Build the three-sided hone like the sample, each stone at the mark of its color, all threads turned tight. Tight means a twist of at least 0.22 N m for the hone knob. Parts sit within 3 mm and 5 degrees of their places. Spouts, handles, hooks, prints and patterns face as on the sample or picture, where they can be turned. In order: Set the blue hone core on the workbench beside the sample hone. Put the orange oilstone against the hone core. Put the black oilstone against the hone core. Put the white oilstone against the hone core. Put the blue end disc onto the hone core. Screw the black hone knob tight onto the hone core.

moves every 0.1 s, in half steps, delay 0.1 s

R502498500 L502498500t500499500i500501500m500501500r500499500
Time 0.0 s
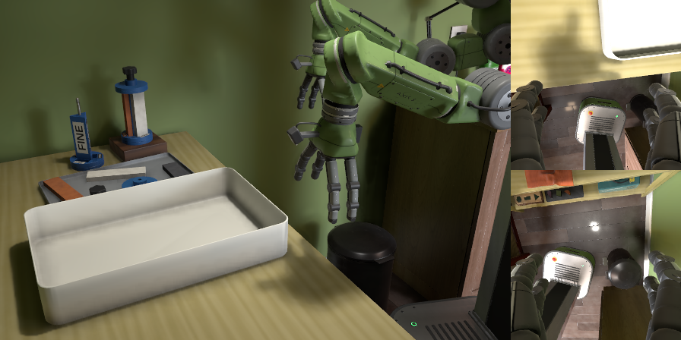C525 R541611580495599487460509591126t518426647i518574647m482574647r482426647e616578585 L531611457489599505466491594126t518574647i518426647m482426647r482574647e610571474

L500498498500492500500t500494500i500506500m500506500r500494500
L499496494502482500500t500488500i500512500m500512500r500488500
L499492487503466503500t500488500i500512500m500512500r500488500
L496490481507448504500t500491500i500511500m500511500r500489500
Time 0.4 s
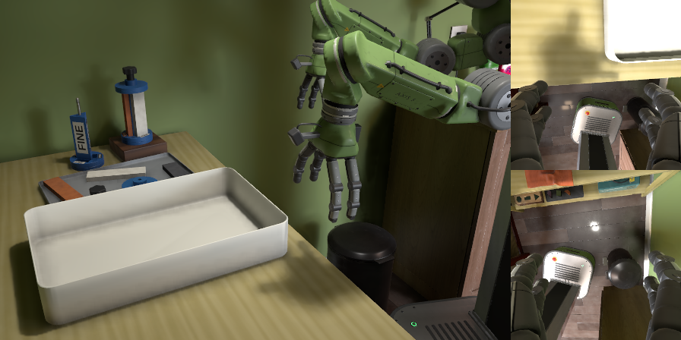C525 R541611580495599487460510591126t518426647i518574647m482574647r482426647e616578585 L531611456488599505457491590114t518565647i518435647m482435647r482565647e609571474

L495490474509436504500t500494500i500511500m500511500r500489500
L492486470509428504500t500495500i500511500m500511500r500489500
L490486469509426504500t500495500i500511500m500511500r500489500
L491486467512426503500t500494500i500511500m500511500r500489500
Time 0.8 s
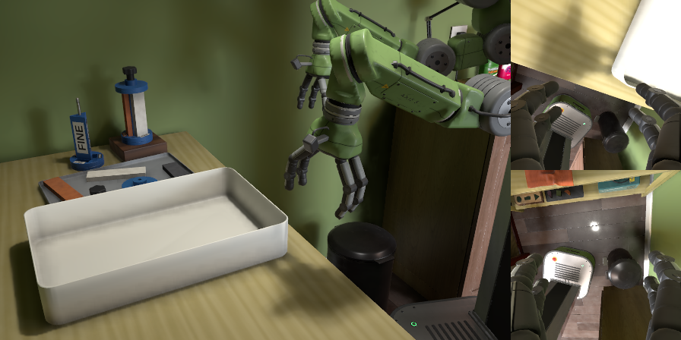C525 R541611580495599487460509591126t518426647i518574647m482574647r482426647e616578585 L529608450483598504421484559092t518556647i518448647m482448647r482552647e609573471

R502500500 L491486465514426503500t500492500i500511500m500511500r500489500
L490484463512426503500t500492500i500511500m500511500r500489500
L488484461512424503500t500491500i500512500m500512500r500488500
L488484459514424503500t500491500i500510500m500510500r500490500
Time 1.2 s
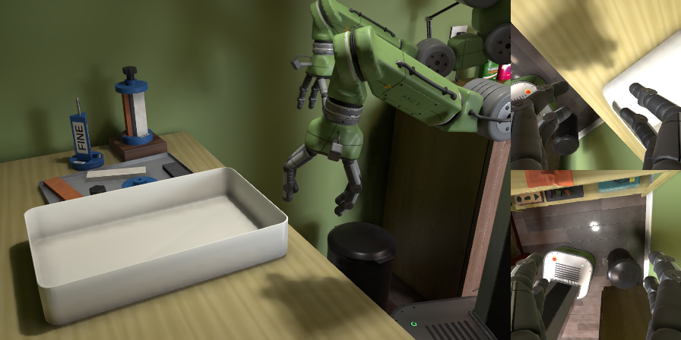C525 R541611580495599487460510591126t518426647i518574647m482574647r482426647e616578585 L526606442479598503403479508071t518548647i518460647m482460647r482540647e606574468

L489484457513426505500t500491500i500505500m500505500r500495500
L489482455511426504500t500490500i500504500m500504500r500496500
L490480453512426503500t500499499i500503499m500503499r500497499
L490478451512426503500t500490498i500518496m500518496r500482496
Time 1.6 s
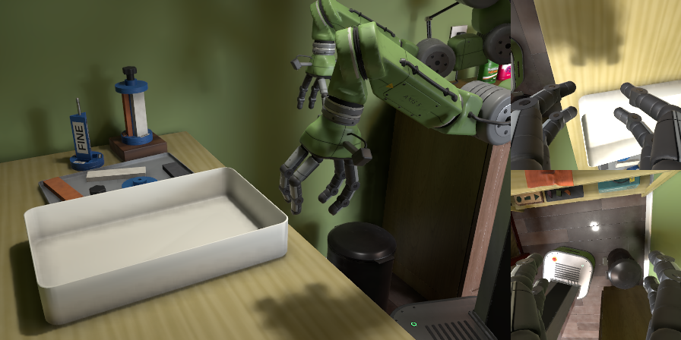C525 R541611580495599487460509591126t518426647i518574647m482574647r482426647e616578585 L524603433476597500414479454052t518536647i518468647m482468647r482532647e603574463

L490478451512426503500t500497500i500501500m500501500r500499500
L488478450511426504500t500495501
L488478452511424504500t500499501
L489478455511424504500
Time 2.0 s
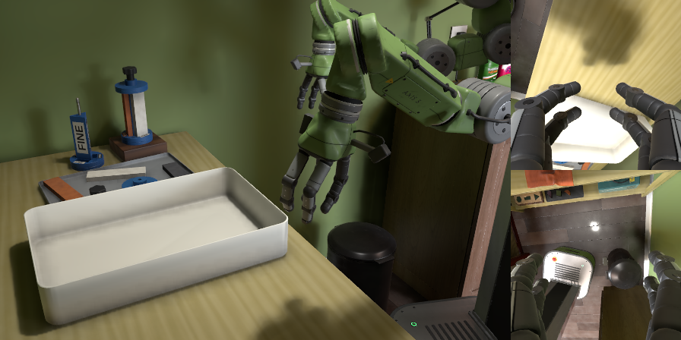C525 R541611580495599487460509591126t518426647i518574647m482574647r482426647e616578585 L521598422475597496451483415044t518532647i518472646m482472646r482528646e599571458

L489478457512426503500i500498500m500498500r500502500
L488480459512426503500
L488480463509424504500
L489480465509424504500
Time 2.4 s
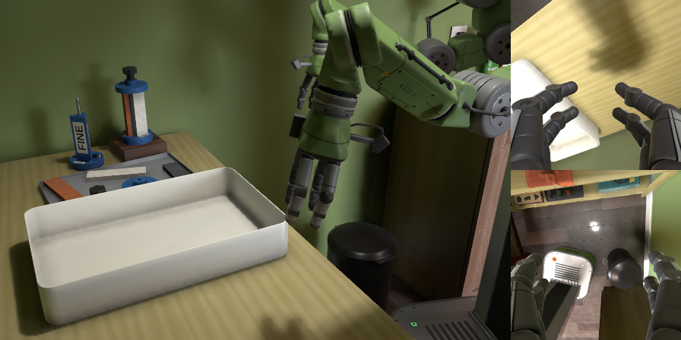C525 R541611580495599487460509591126t518426647i518574647m482574647r482426647e616578585 L518594412477597491503491400046t518531647i518469647m482469647r482531647e594567453

L489480467509428504500
L491482467507432504500
L493486474505444505500
L496488483503460505500
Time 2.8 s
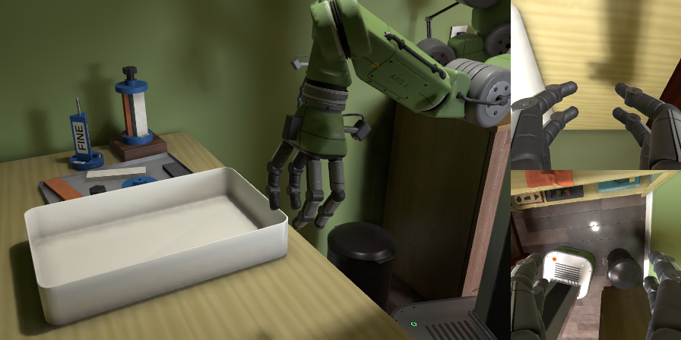C525 R541611580495599487460509591126t518426647i518574647m482574647r482426647e616578585 L516591405481597486552498414046t518531647i518469647m482469647r482531647e590561450

L498494491502478502500
hold
L503498503500498500500
hold
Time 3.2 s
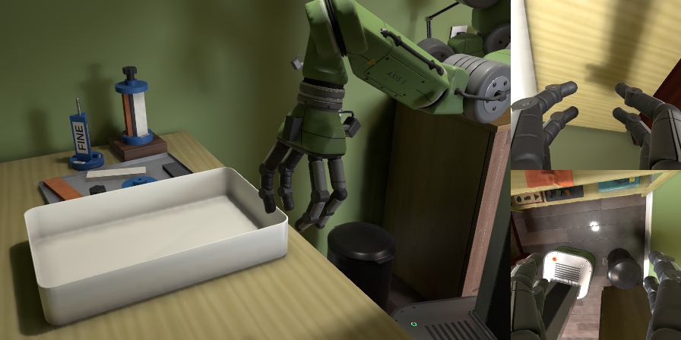C525 R541611580495599487460509591126t518426647i518574647m482574647r482426647e616578585 L515590403481597484563500423046t518531647i518469647m482469647r482531647e588559449

hold
B502501497
B506504490
B512507479
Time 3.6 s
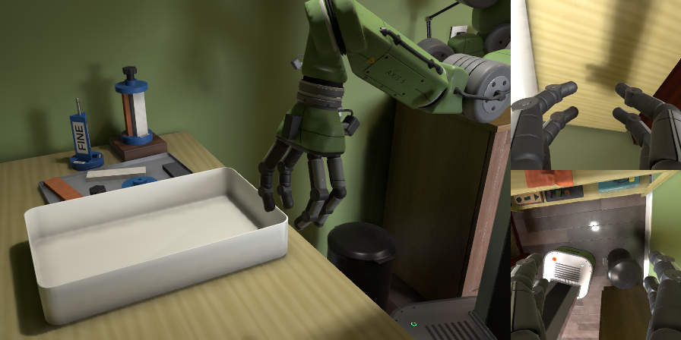C525 R541611580495599487461509591126t518426647i518574647m482574647r482426647e616578585 L514590404481597484563500422046t518531647i518469647m482469647r482531647e588559449

L498502500 B518510468
B523513459
B529517450
B534519441
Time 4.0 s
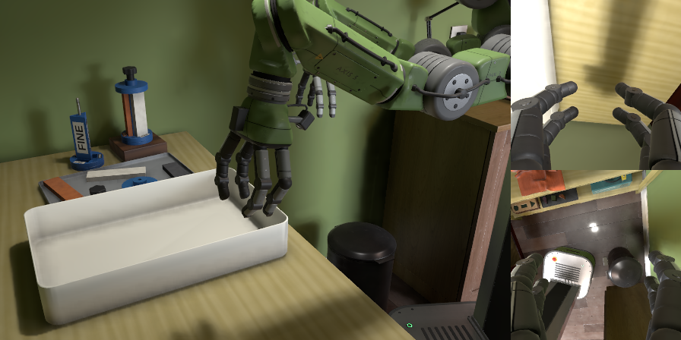C525 R539611586494599488470510595126t518426647i518574647m482574647r482426647e614578584 L494590414480597487555500417046t518531647i518469647m482469647r482531647e574559451

B538521434
B541522429
B544524424
B546524420
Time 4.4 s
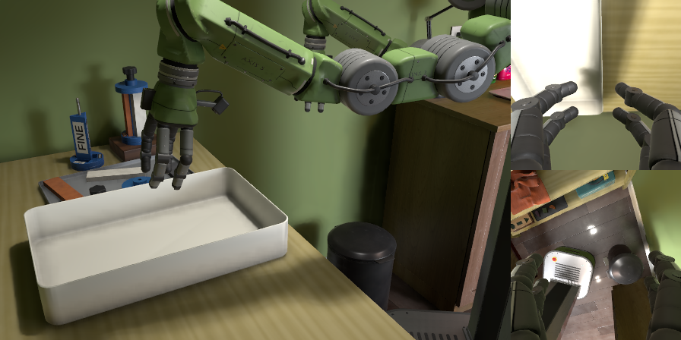C525 R535611599491599490489509599126t518426647i518574647m482574647r482426647e609578582 L457590438478597491537500407046t518531647i518469647m482469647r482531647e545559458

B547525418
B548525418
B548525419
B546524422
